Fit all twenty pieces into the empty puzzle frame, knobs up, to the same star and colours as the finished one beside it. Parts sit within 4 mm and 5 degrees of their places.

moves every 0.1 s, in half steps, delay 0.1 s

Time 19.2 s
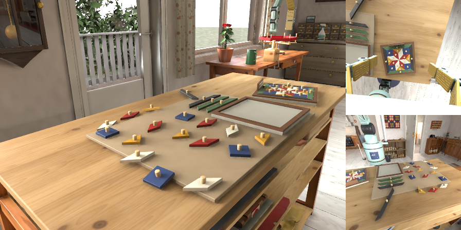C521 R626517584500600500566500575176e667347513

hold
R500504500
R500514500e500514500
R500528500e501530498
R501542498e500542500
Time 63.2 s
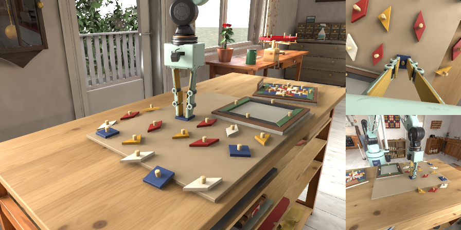C521 R508580484500600499417500555018e590412467

hold
hold
hold
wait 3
R500488500
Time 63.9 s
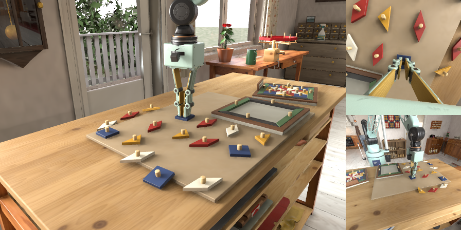C521 R508580484500600500417500555011e589412467

R502476501
R503458500
R507450500
R530448502500502500500
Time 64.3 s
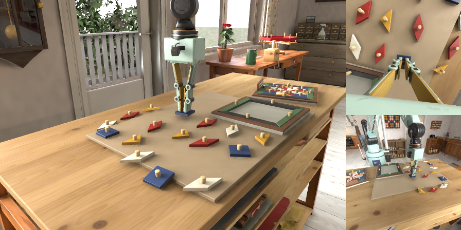C521 R509572484500600500417500555011e594407466

R559456507500506500500
R588470511500508500500
R610486512500508497500
R621498510498510496500
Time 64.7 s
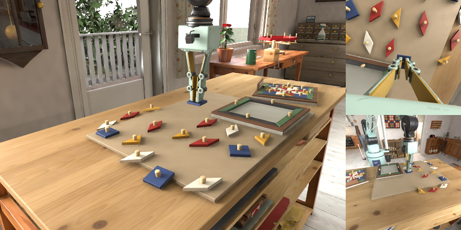C521 R526566486498600500420498559011e607396467

R620500512499510494500
R611500510499508494500
R596504510501508496500
R577510509501506496500
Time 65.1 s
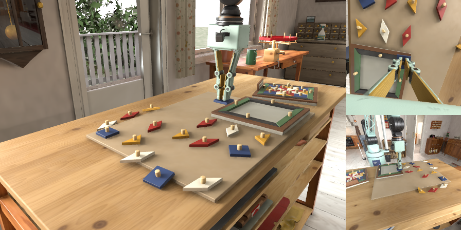C521 R549566488497600500424498565011e619387468

R558514505499504494500
R532516503
R513516502501502496500
R503512500
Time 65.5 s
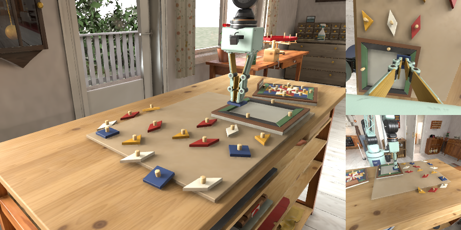C521 R557569489499600499425500566011e620386470

R500504500
hold
hold
hold
R500508500
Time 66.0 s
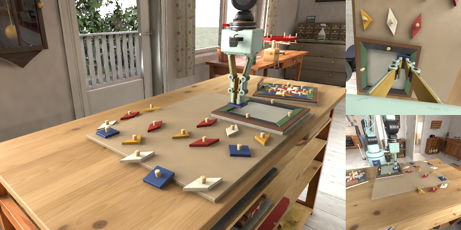C521 R557570489500600500425500567011e620387469

R498516499500498500500
R498522499
R500520497
R500518500
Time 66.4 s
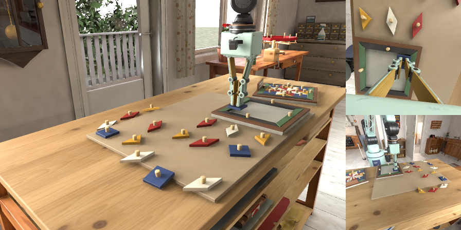C521 R557573489500600500425500566011e617389470

R500514500
R500512500
R500510500
R497506500
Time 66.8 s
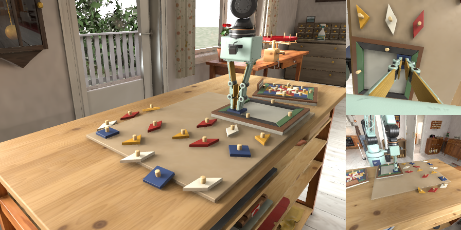C521 R557576488500600500425500566011e615390471

R497504500
R497502500
R497502500
hold
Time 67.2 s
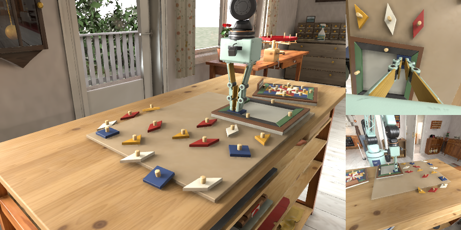C521 R557577488500600500425500566011e614391471

hold
R500500500500500500510
hold
hold
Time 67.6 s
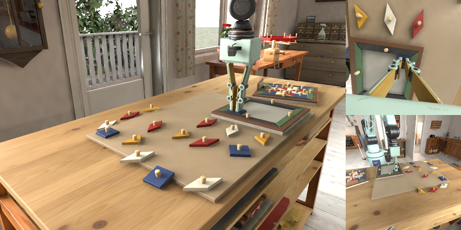C521 R557577488501600500425501566013e614391471

hold
hold
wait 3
R500488500
R498474499500500500535
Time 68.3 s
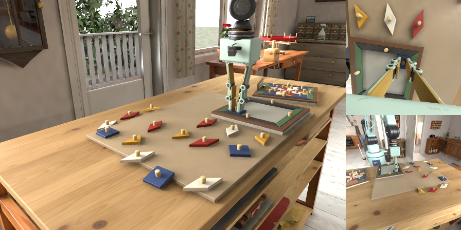C521 R557577488500600500425500566021e615390471

R497456490500504500500
R496450475500510500500
R491458440500522500500
R481476406500536500500
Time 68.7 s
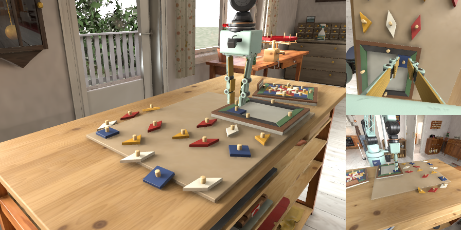C521 R556568485500600500429500570047e621385465

R476492382500544500500
R476498372498548499500
R475502369498550499500
R475502369497550500500
